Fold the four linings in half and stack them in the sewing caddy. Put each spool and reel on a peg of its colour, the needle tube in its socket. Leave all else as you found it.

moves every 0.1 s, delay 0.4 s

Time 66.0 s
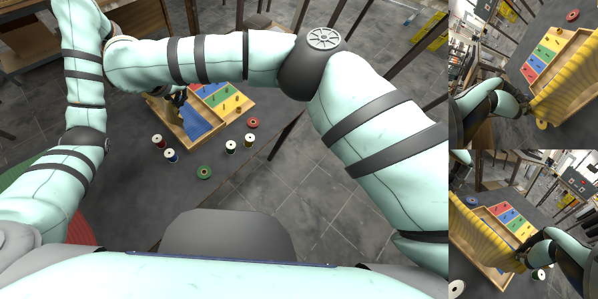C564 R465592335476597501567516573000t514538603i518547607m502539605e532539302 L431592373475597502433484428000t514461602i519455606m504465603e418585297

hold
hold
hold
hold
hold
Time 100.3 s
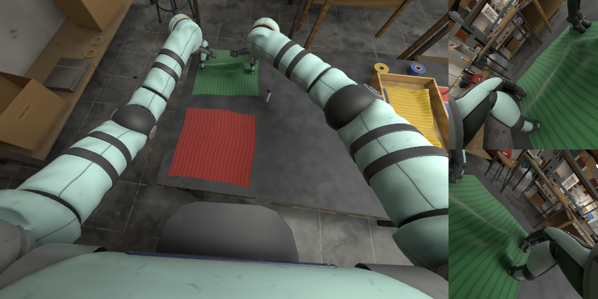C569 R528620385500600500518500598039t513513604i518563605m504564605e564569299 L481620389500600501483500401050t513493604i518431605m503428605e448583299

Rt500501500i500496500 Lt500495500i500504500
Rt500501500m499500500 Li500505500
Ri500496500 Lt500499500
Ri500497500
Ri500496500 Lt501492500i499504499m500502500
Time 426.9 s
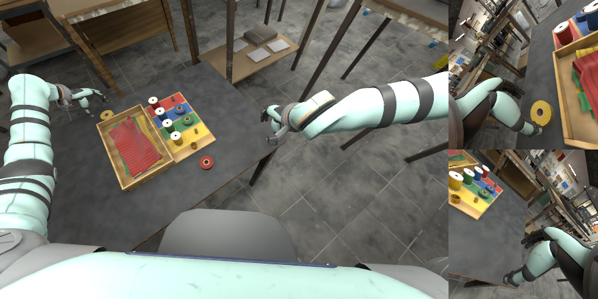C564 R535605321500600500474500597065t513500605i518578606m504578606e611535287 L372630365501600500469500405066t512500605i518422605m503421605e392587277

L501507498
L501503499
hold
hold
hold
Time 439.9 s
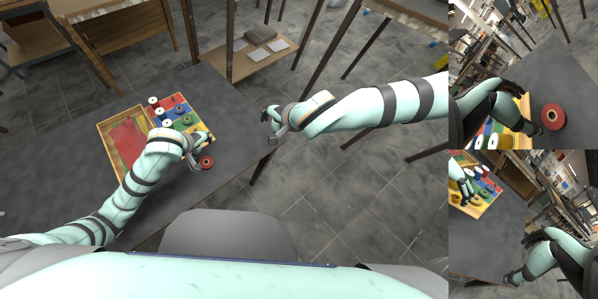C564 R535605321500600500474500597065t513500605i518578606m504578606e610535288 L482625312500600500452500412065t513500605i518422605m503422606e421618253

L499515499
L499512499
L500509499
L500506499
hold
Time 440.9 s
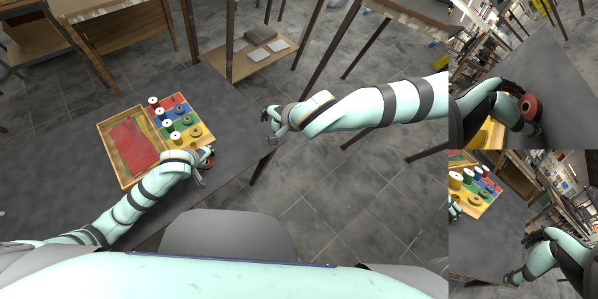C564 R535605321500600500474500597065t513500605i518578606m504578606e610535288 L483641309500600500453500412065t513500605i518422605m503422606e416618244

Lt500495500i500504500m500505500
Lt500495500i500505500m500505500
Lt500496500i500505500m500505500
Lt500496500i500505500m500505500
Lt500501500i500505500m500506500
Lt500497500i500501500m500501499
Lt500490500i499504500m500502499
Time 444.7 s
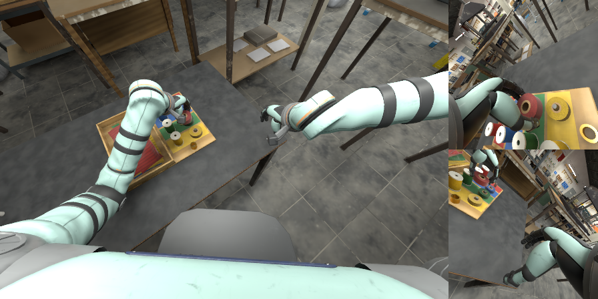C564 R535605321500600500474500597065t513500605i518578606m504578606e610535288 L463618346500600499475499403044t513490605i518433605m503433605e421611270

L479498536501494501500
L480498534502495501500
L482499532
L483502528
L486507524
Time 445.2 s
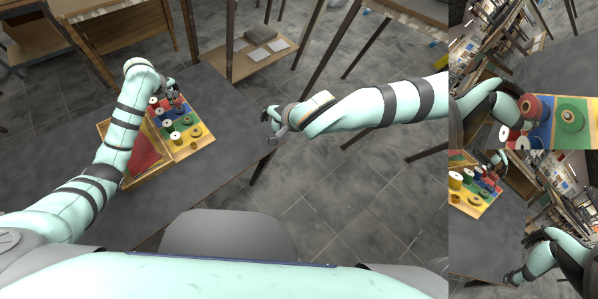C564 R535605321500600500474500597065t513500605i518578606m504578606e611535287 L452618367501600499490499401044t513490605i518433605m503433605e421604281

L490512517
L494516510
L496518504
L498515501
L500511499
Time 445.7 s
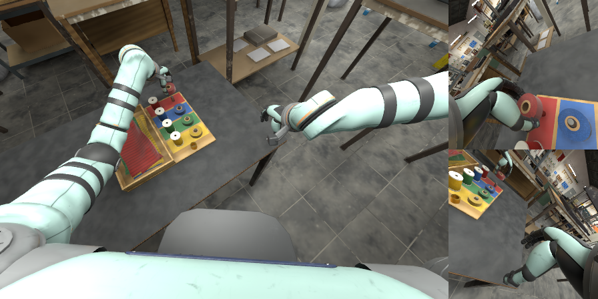C564 R535605321500600500474500597065t513500605i518578606m504578606e611535287 L443621383500600499493499400044t513490605i518433605m503433605e421595291

L500508498500500500500
L500505499
hold
hold
hold
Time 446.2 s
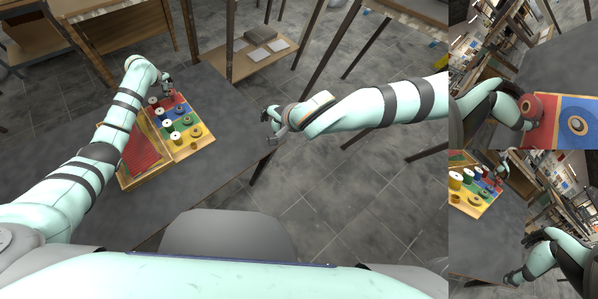C564 R535605321500600500474500597065t513500605i518578606m504578606e611535287 L442629385500600500493500400044t513490605i518433605m503433605e421595291

L500499498
L501500497
L501502497
L500503498
L500504499
L500505499
L500505499
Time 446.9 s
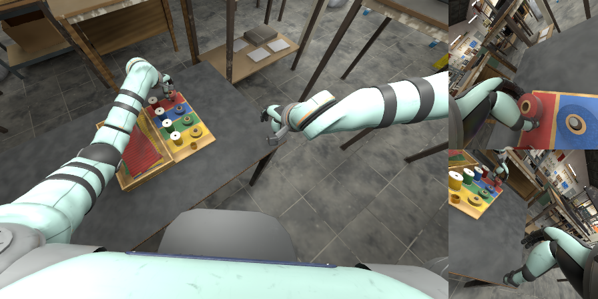C564 R535605321500600500474500597065t513500605i518578606m504578606e611535287 L442631385500600500493500400044t513490605i518433605m503433605e421595291

L500505499
L500505499
L500505499
L500503499
L500502499
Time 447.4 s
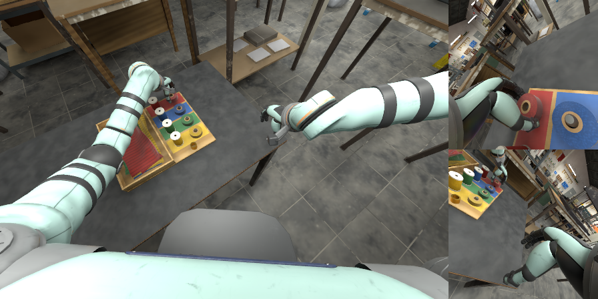C564 R535605321500600500474500597065t513500605i518578606m504578606e611535287 L442634385500600500493500400044t513490605i518433605m503433605e422596290

L500502498
hold
L500499499
hold
hold
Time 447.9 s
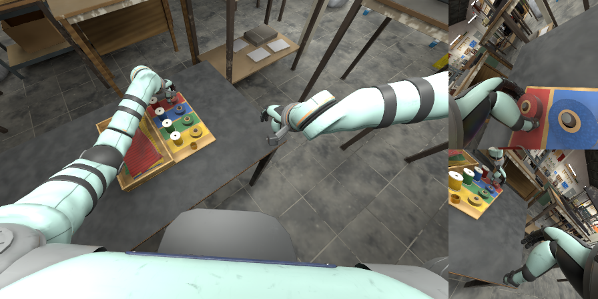C564 R535605321500600500474500597065t513500605i518578606m504578606e611535287 L442637385500600500493500400044t513490605i518433605m503433605e422597290

Lt501487498i500508499m500505499
Lt500496500i500503500m500502500
Lt500501500i500499500m500499500
Lt500501500i500499500
Lt500501500i500498500m500498500
Lt500502500i500498500m500497500
Lt500505500i500494500m500494500
Lt500506500i500494500m500493500
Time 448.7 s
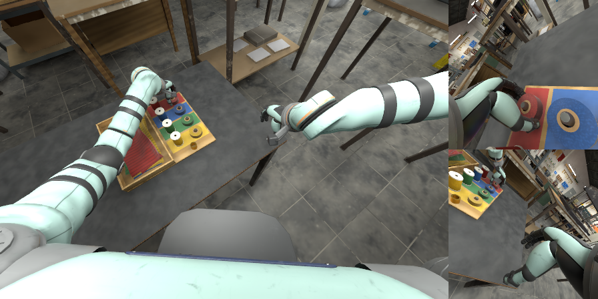C564 R535605321500600500474500597065t513500605i518578606m504578606e611535287 L442638385500600500493500400046t513491604i518432605m503433606e422597290

Lt500504500
Li499498500
hold
hold
hold
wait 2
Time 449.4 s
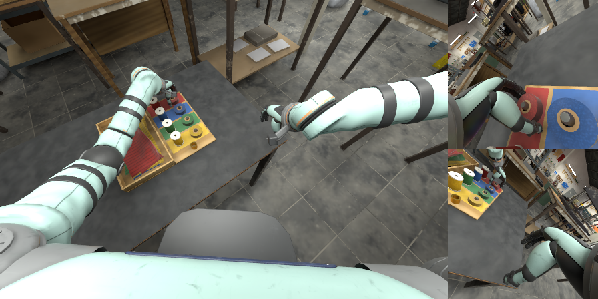C564 R535605321500600500474500597065t513500605i518578606m504578606e611535287 L442638385500600500493500400061t513498605i518424605m503424606e422597290

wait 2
L500492499
L500484499
L500476499
L500470498
L499465497
L496462495
L485466486500499500500
L474474475500498500500
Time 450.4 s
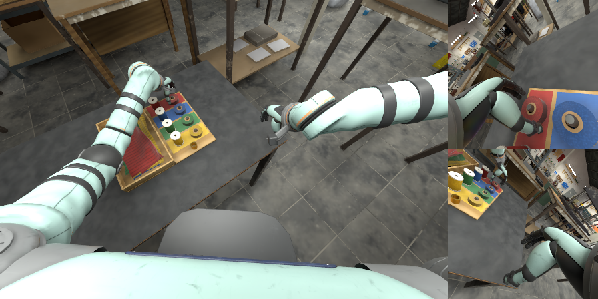C564 R535605321500600500474500597065t513500605i518578606m504578606e611535287 L442633385500600500493500400061t513498605i517424605m503424606e422596290

L467485468499496500500
L463495464499495500500
L462500464499494500500
L462500464499492500500
L462500464499492500500
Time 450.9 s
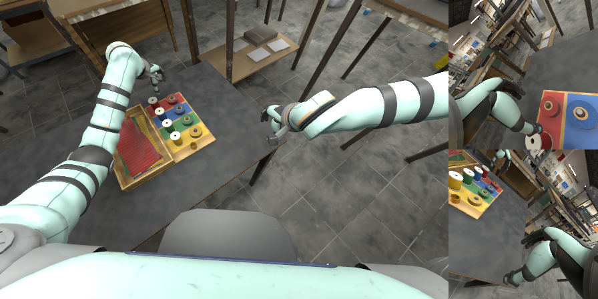C564 R535605321500600500474500597065t513500605i518578606m504578606e610535287 L436615379500600501494501400061t513498605i517424605m503424606e415596288

L463500463499492500500
L462500463499491500500
L463500464500490500500
L462500464500489500500
L462500463499489500500
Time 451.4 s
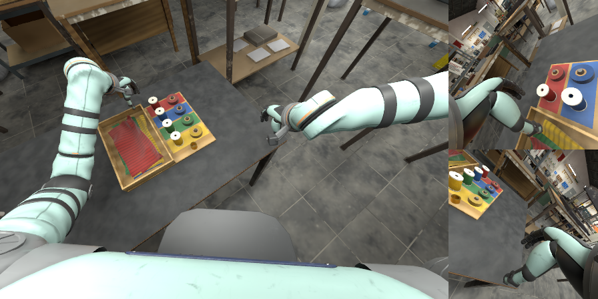C564 R535605321500600500474500597065t513500605i518578606m504578606e611535287 L415614360500600500507500400061t513498605i517424605m503424606e402601271

L463500463499490501500
L463500464499490501500
L462500464499489500500
L462500463499489500500
L463499463499489500500
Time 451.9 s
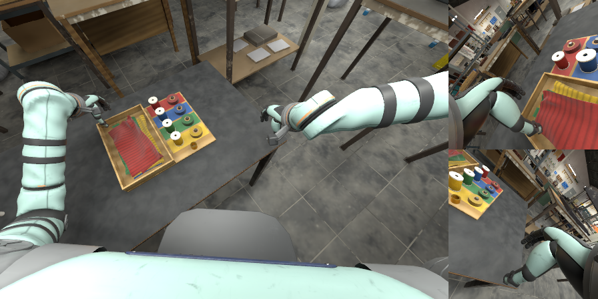C564 R535605321500600500474500597065t513500605i518578606m504578606e611535288 L395615340501600501525501403061t513498605i517424605m503424605e393603251

L463499464500489500500e499499472
L463499464500489501500e501499474
L463500464499490501500e501497475
L463500464499490500500
L464499464500490500500
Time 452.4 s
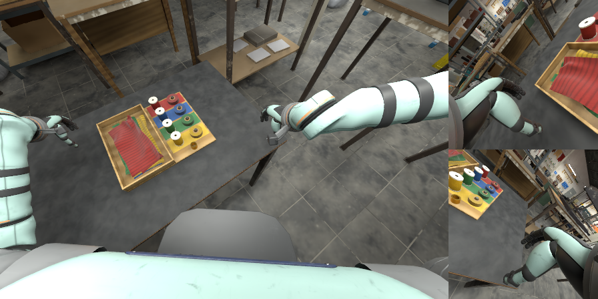C564 R535605321500600500474500597065t513500605i518578606m504578606e611535288 L374615321500600500544500410061t513498605i517424605m503424605e389601233

L464499464500491501500
L464499465500492501500
L463499464499492501500
L463499464499493501500e500495488
L465499465500494501500e500496490
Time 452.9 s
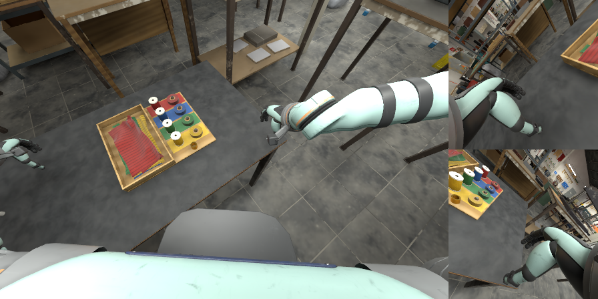C564 R535605321500600500474500597065t513500605i518578606m504578606e611535288 L353615301501600500561500420061t513498605i517424605m503424606e389600218

L466499466500495500500e498494491
L467499468500496500500
L470500470
L474505473
L479511478
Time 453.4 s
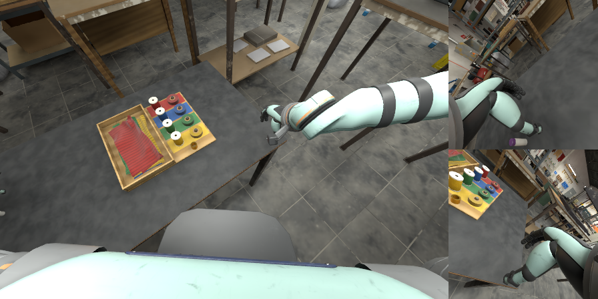C564 R535605321500600500474500597065t513500605i518578606m504578606e611535288 L332616282500600500571500429061t513498605i517424605m503424606e389596210

L486518485
L493522492
L498522496
L500519499
L501515499500500501500
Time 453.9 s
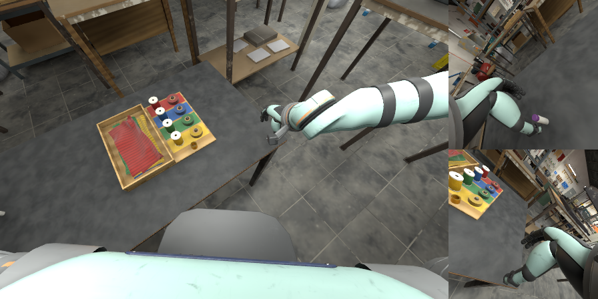C564 R535605321500600500474500597065t513500605i518578606m504578606e611535288 L316619267501600500573500432061t513498605i517424605m503424606e387593207

L501512499
L501508499e503506505
L501505499
hold
hold
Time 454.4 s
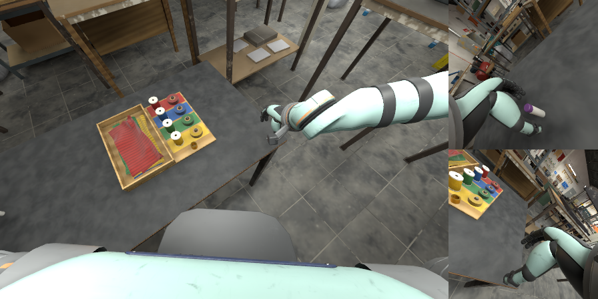C564 R535605321500600500474500597065t513500605i518578606m504578606e611535288 L314631265500600500573500432061t513498605i517424605m503424606e390597208

hold
hold
hold
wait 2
Lt500495500i500505500m500505500
hold
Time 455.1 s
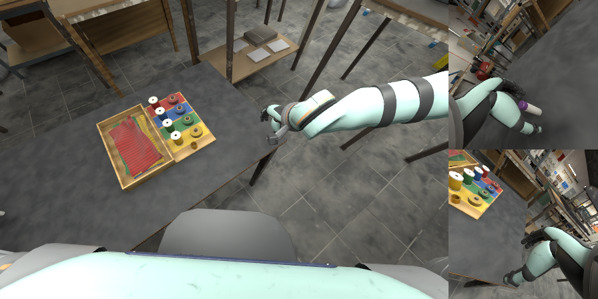C564 R535605321500600500474500597065t513500605i518578606m504578606e611535288 L314634265500600500573500432061t513498605i517424605m503424606e391598209

Lt500495500i500505500m500505500
Lt500495500i500505500m500505500
Lt500496500i500505500m500505500
Lt500496500i500505500m500505500
Lt500496500i500505500m500505500
Lt500496500i500505500m500506500
Lt500496500i500505500m500506500
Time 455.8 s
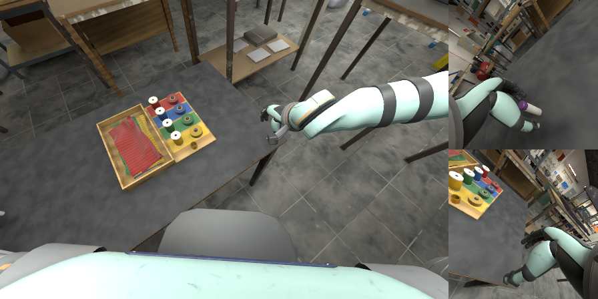C564 R535605321500600500474500597065t513500605i518578606m504578606e611535288 L314634265500600500573500432048t513492605i517431605m503431606e391598209

Lt500496500i500505500m500506500
Lt500496500i500505500m500506500
Lt500496500i500505500m500506500
Lt500495500i500505500m500506500
Lt500495500i500505500m500506500
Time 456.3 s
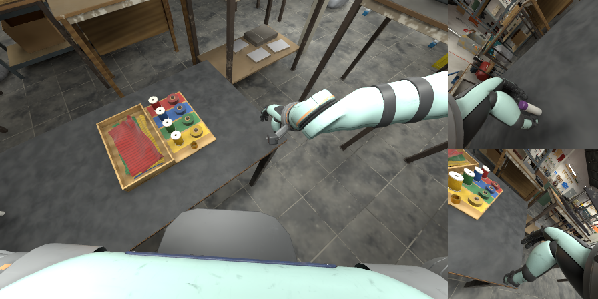C564 R535605321500600500474500597065t513500605i518578606m504578606e611535288 L314634265500600500573500432034t513486605i517439605m503439606e391598209

Lt500495500i500505500m500506500
Lt500495500i500505500m500506500
Lt500495500i500505500m500506500
Lt500495500i500506500m500506500
Lt500495500i500506500m500505499
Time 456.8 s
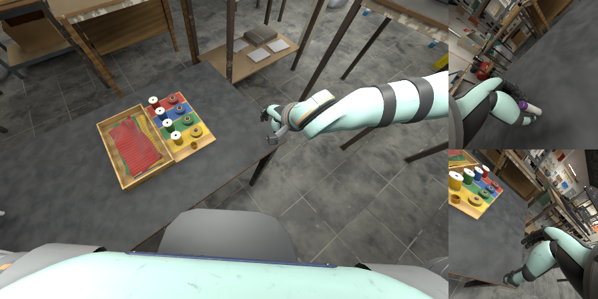C564 R535605321500600500474500597065t513500605i518578606m504578606e611535288 L314634265500600500573500432019t513479605i517446605m503448606e391598209

Lt500497499i500502499m500502499
Lt500493498i500503498m500502498
Lt501488496i500506497m500503498
Lt501487496i500507497
Li499508497m501504498
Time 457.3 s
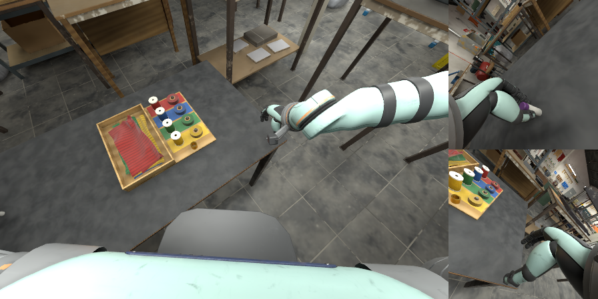C564 R535605321500600500474500597065t513500605i518578606m504578606e611535288 L314634265500600500573500432009t513476605i517452606m503455606e391598209

hold
hold
hold
hold
hold
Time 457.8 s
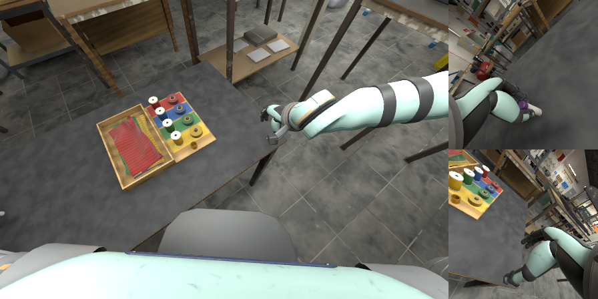C564 R535605321500600500474500597065t513500605i518578606m504578606e611535288 L314634265500600500573500432007t513473604i518452605m503456605e391598209

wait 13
L501492499
L501485499
L501479499
L502473500
L504467501
L508465502500501500500
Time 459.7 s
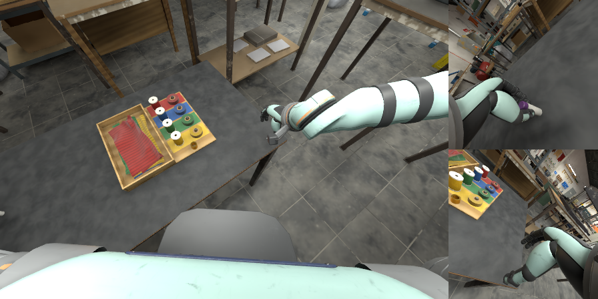C564 R535605321500600500474500597065t513500605i518578606m504578606e611535288 L314633265500600500573500432007t513473604i517452605m504456605e391598209

L519471506500503500500e499494493
L531480511500505500500e505501493
L538489514500507499500e508504492
L540496515500509499500
L541499515500511499500
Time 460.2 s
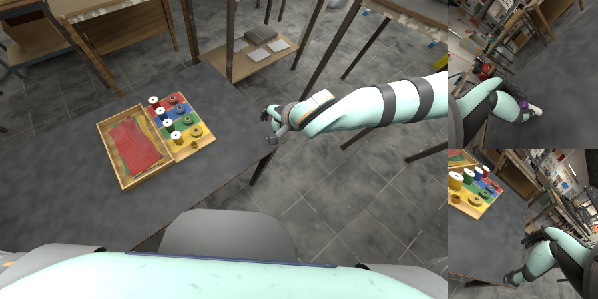C564 R535605321500600500474500597065t513500605i518578606m504578606e611535288 L316618266500600500573500431007t513473604i517452605m504456605e388593205

L541499515501511499500
L541499515501512499500e508506496
L542499515500513499500e507505498
L542498515500514499500e505504499
L542498515500515499500
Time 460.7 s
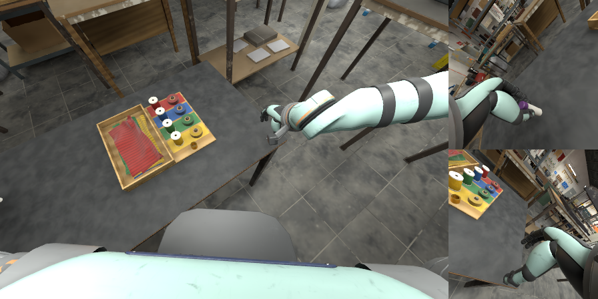C564 R535605321500600500474500597065t513500605i518578606m504578606e611535288 L335613273499600499562500422007t513473604i517452605m504456605e392595201

L542499515500515499500
L541499516501515499500
L541499516501516499500e501504505
L542499515500517499500e499504508
L542498515500517499500e497503509
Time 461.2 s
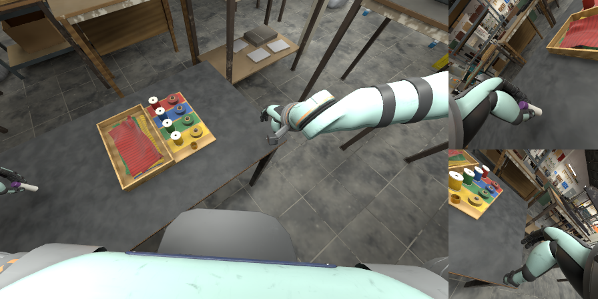C564 R535605321500600500474500597065t513500605i518578606m504578606e611535288 L358613282499600499541500409007t513473604i517452605m504456605e395597199

L541498516501516499500t500489497i500509497m500503499e496503511
L541499516501516499500e495503514
L542499516500517499500e494503516
L542498515500516499500e493503519
L542498515500516499500e493504522
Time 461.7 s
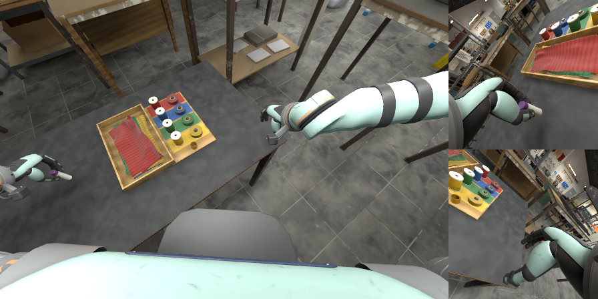C564 R535605321500600500474500597065t513500605i518578606m504578606e611535288 L378613290499600499516499401007t513473604i517452605m504456605e395598202

L541499516501516499500e494505525
L541498516501515500500e494504527
L541498515500515500500e495504530
L541498515500514499500e497505533
L542498516501513499500e500506535
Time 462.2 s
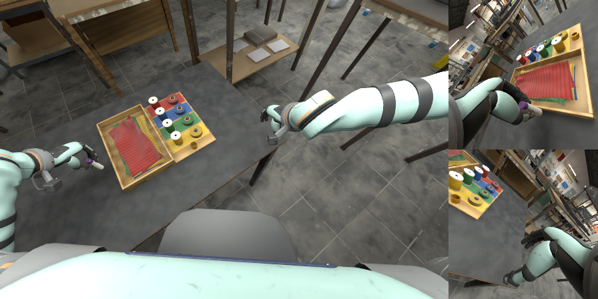C564 R535605321500600500474500597065t513500605i518578606m504578606e611535288 L403613299500600499483499401007t513473604i518452605m504455606e392600211

L542498516501513499500e502506537
L541498516500512499500e505506539
L541498516500511499500e509506539
L542498515500510499500e512506539
L542498515501509499500e515506539
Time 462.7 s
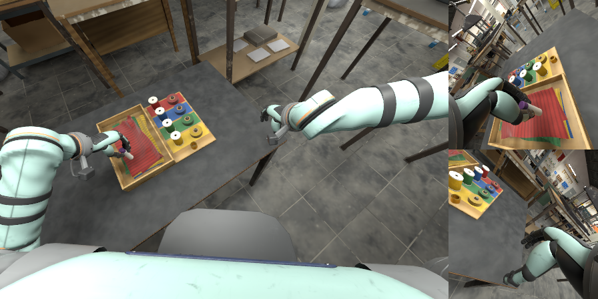C564 R535605321500600500474500597065t513500605i518578606m504578606e611535288 L425613308499600500458500409007t513473604i518452605m504455606e389602227

L540498515501506500500e519507537
L540498515500503499500e523506535
L537498514t502489497e523505530
L533499512e523506525
L528504510
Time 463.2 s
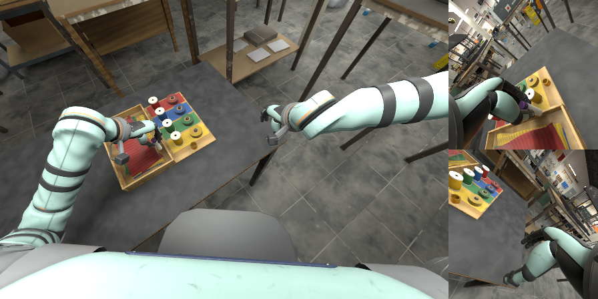C564 R535605321500600500474500597065t513500605i518578606m504578606e611535288 L448613316499600500440499420007t513473604i518452605m504455606e394605248

L523510507
L515514504
L508516502501500500500
L503515500
L500512499
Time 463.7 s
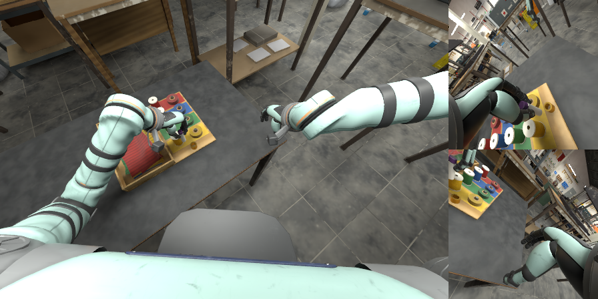C564 R535605321500600500474500597065t513500605i518578606m504578606e610535288 L466614324500600499438499421007t513473604i518452605m504456606e406608263

L500509499
L500505500
L500502499
hold
hold
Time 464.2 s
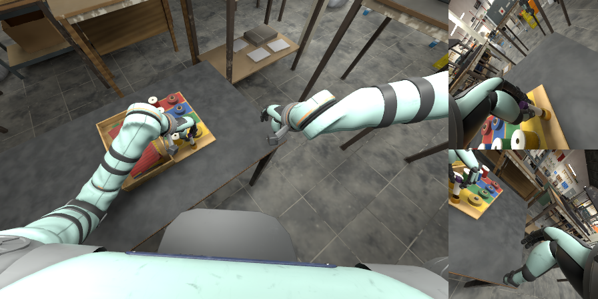C564 R535605321500600500474500597065t513500605i518578606m504578606e611535288 L471623325500600500438500421007t513473604i518452605m504456606e410611260

hold
hold
hold
L499499500
hold
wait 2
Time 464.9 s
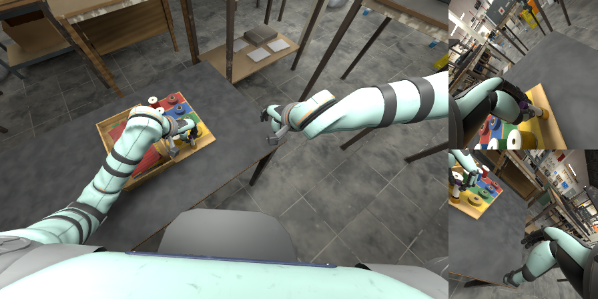C564 R535605321500600500474500597065t513500605i518578606m504578606e611535288 L471625325500600500438500421007t513473604i518452605m504456606e411612259

L500499499
L500500500
L500500500
L500500500
hold
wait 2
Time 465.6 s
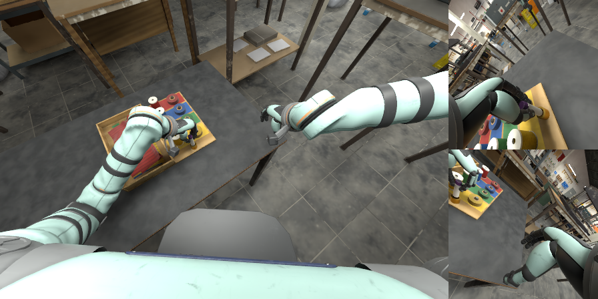C564 R535605321500600500474500597065t513500605i518578606m504578606e611535288 L471625325500600500438500421007t513473604i518452605m504456606e410612259

L500499500
L500500500
L500501499
L500501499
L500501499
L500501499
L500502499
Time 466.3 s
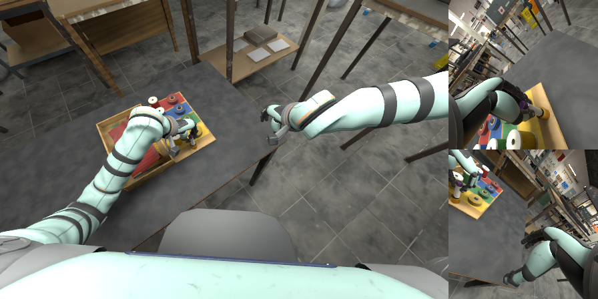C564 R535605321500600500474500597065t513500605i518578606m504578606e611535288 L471626326500600500438500421007t513473604i518452605m504456606e411612259

L500502499
L500502499
L499502499
L499503499
L500503499e504502497
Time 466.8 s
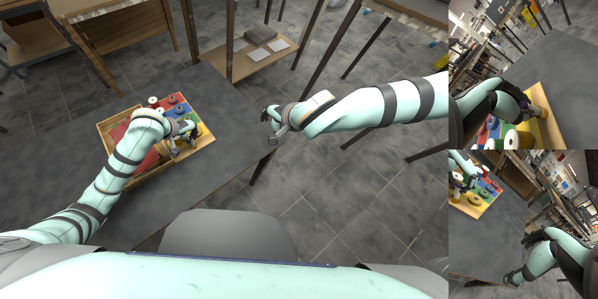C564 R535605321500600500474500597065t513500605i518578606m504578606e611535288 L471627326500600500438500421007t513473604i518452605m504456606e411612258

L500502499
L500502499
hold
L500500499
hold
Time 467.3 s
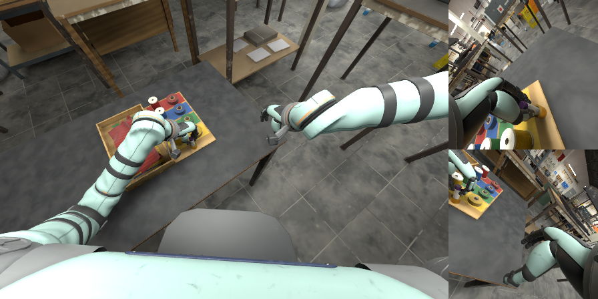C564 R535605321500600500474500597065t513500605i518578606m504578606e611535288 L471630326500600500438500421007t513473604i518452605m504456606e411613257

hold
hold
Lt501494498i499505498m500501499
Lt500501500i500501500m500501500
Li500499500m500499500
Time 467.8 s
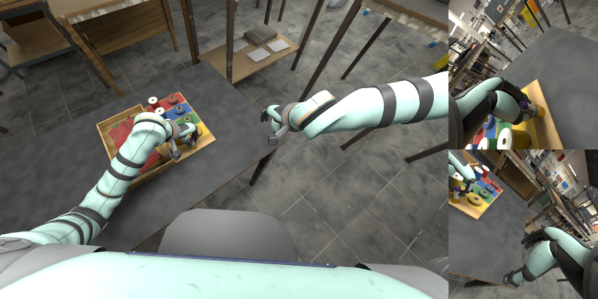C564 R535605321500600500474500597065t513500605i518578606m504578606e611535288 L471631326500600500438500421007t513473604i518452605m504456606e412613256

Lt500501500i500498500m500498500
Lt500501500i500498500m500497500
Lt500503500i500497500m500497500
Lt500508500i500491500m500487500
Lt500512500i500486500m500484500
Lt500516500i500483500m500482500
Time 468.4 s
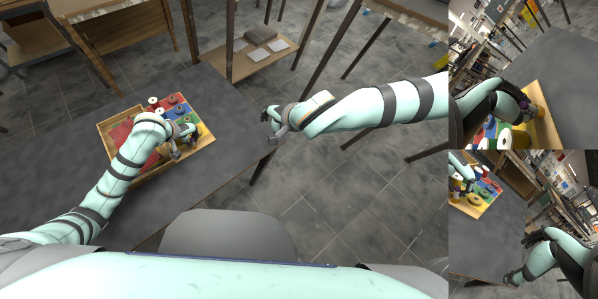C564 R535605321500600500474500597065t513500605i518578606m504578606e611535288 L471631326500600500438500421010t513475605i518450606m504454606e412613256

Lt499517500i500483500m500483500
Lt499518500i500483500m500482500
Lt500511499m500487499
Lt500504499
Li499498499
